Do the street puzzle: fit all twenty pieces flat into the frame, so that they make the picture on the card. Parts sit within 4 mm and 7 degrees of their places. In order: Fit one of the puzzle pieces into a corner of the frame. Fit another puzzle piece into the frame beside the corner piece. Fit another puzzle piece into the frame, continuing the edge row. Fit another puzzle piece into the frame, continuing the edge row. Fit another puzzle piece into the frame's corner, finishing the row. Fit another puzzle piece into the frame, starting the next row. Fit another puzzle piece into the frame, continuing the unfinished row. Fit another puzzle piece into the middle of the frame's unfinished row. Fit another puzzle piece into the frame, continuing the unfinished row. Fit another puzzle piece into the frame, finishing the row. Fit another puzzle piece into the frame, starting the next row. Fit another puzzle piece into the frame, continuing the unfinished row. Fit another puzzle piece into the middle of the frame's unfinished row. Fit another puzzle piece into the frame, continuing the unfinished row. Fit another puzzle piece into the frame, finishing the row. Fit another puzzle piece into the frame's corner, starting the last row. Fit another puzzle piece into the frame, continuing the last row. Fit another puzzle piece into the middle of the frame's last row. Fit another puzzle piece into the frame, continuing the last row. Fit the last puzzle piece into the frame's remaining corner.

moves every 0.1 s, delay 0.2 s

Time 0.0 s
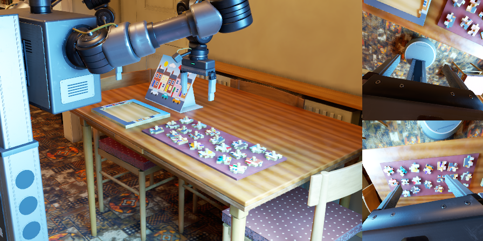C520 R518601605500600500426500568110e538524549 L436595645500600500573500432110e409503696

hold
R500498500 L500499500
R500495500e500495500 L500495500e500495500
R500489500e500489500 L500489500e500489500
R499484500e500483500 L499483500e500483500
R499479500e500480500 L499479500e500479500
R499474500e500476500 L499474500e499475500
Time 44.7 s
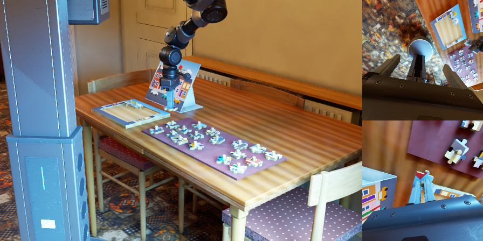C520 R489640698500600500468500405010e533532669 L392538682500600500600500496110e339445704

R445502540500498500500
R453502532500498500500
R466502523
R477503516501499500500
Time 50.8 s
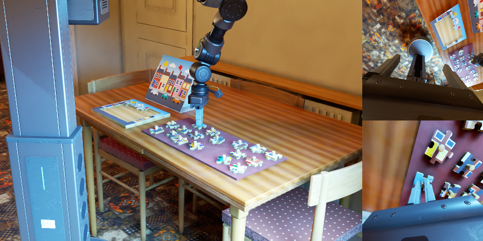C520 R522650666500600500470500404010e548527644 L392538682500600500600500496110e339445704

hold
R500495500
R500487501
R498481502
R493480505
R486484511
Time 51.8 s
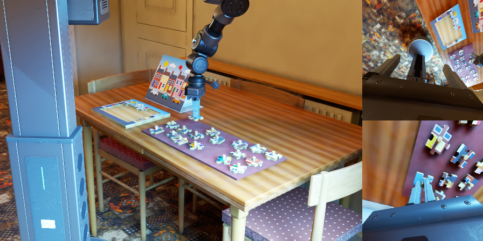C520 R518642670500600500470501404010e549523645 L392537682500600500600500496110e339445704

R448497542
R447498543
R446500544
R448502542
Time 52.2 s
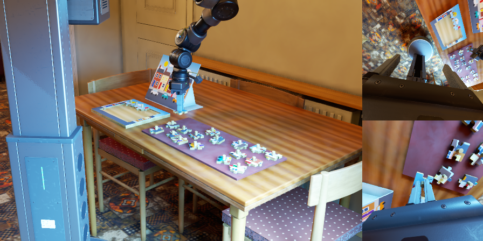C520 R500640685500600500470500404010e540529660 L392538682500600500600500496110e339445704

R449503541e455512543
R453503538
R460503532
R471503523500501500500
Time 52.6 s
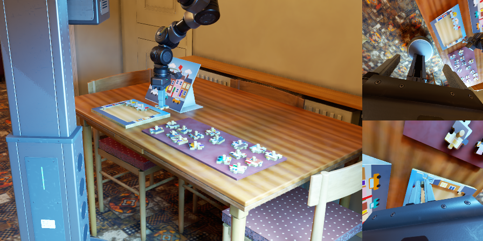C520 R480641702500600500470500404010e524535677 L392538682500600500600500496110e339445704

R481504515
R490506508
R496509503
R499510501
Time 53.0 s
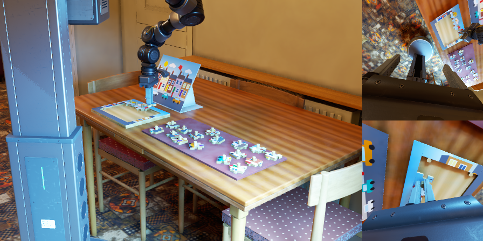C520 R468642712500600500470500405010e512538687 L392538682500600500600500496110e339445704

R500510500
R500507500
hold
hold
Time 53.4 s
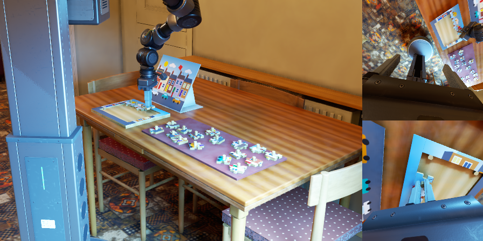C520 R467646713500600500470500405010e509540687 L392538682500600500600500496110e339445704

hold
R500501500
R500504500500499500500
R499506500500498500500
R499506500
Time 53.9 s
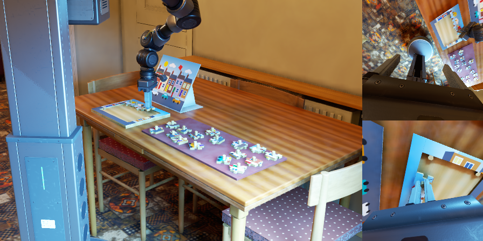C520 R467647713500600500470500405010e509541687 L392538682500600500600500496110e339445704

R500505500
R501504499
R500503499
R500502500
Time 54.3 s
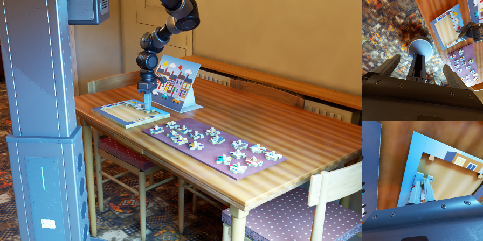C520 R467649713500600500471500404010e508542686 L392538682500600500600500496110e339445704

hold
hold
R500500500500500500512
hold
hold
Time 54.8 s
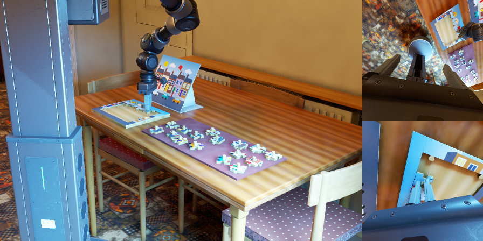C520 R467650713500600500471500404010e508543686 L392538682500600500600500496110e339445704

hold
hold
hold
R500497500
R500489500
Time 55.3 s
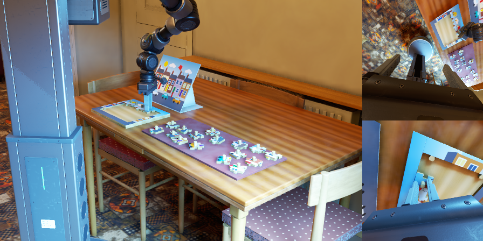C520 R467650713500600500471500404022e508543686 L392538682500600500600500496110e339445704

R502482499
R505481495500499500500
R511485489500498500500
R520489480500496500500
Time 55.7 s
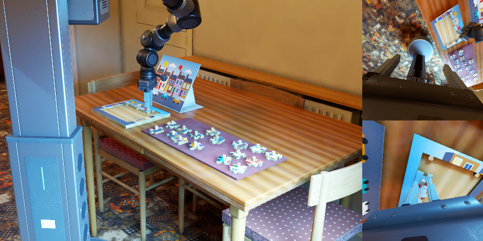C520 R467645712500600500471500404022e509541686 L392538682500600500600500496110e339445704

R530493472500494500500e532488482
R540496462500491500500e539486473
R547497456500490500500
R551497450500489500500
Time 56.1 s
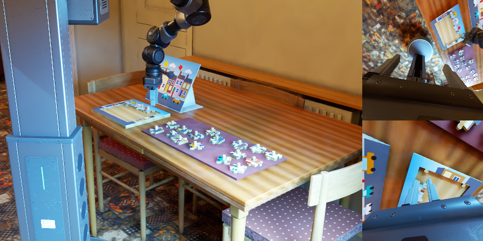C520 R476641704500600500478500403022e519537682 L392538682500600500600500496110e339445704

R553498449500489500500
R553498448500488500500
R553498450500489500500
R553498450500489500500
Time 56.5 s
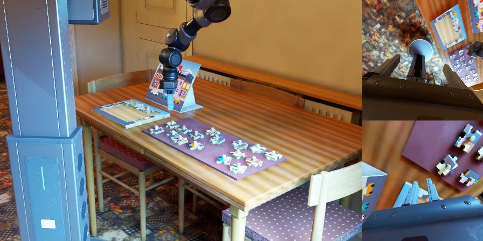C520 R495640685500600501492501400022e536531666 L392538682500600500600500496110e339445704

R553499449499489500500
R553499449500489500500
R553499449500489500500
R554500449500488500500
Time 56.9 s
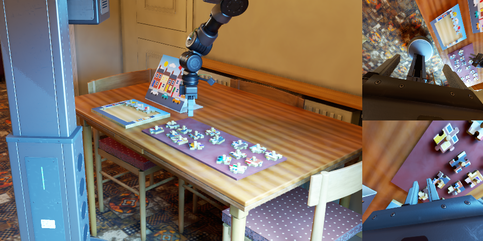C520 R516640665501600500507500400022e548523646 L392538682500600500600500496110e339445704

R552501450500488500500
R553501449500488500500
R553501450500489500500
R554501449500489500500
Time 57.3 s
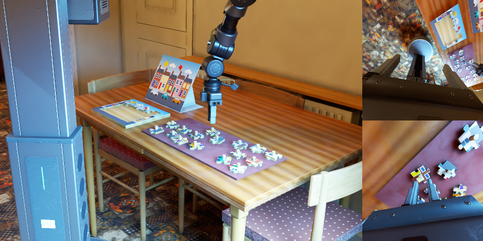C520 R536640645501600500523500403022e554514629 L392538682500600500600500496110e339445704

R552502450500489500500
R551502451500489500500
R547502455500490500500
R540501462500491500500
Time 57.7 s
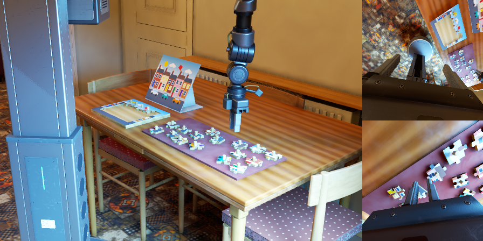C520 R556641626500600500537500407022e556508620 L392538682500600500600500496110e339445704

R531502470500493500500
R521503480501495500500
R512506488
R506513495
